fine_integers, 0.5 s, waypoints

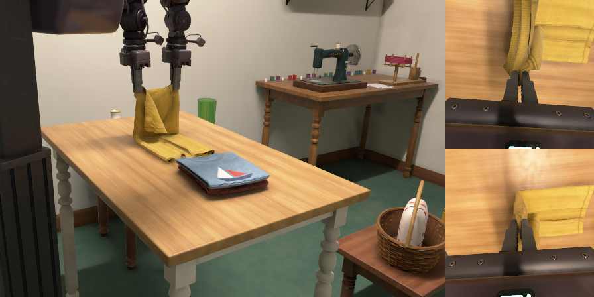R 531 18 960, -2 2 -100, -43 -90 -1, 5. L 409 76 959, 5 -2 -100, -43 -90 0, 5. Base. Camera -614 -772 1211, 84 44 -32, 48 -88 5
53099,1822,96018,-30531,6849,421,541,40949,7619,95918,30554,-6934,767,497,0,0,0

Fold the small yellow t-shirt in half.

51980,-796,94680,-30540,6957,528,351,39847,4989,94610,30574,-6920,767,0,-11,-25,0
